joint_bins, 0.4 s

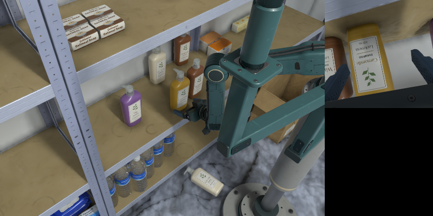R joints -35 103 92 63 -53 77, 476 121 567, 88 -4 -47, 5 100 0, 105. Camera -131 777 1519, 51 -44 -74, -64 -76 0

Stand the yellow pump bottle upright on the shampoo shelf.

136 131 135 140 118 141 242
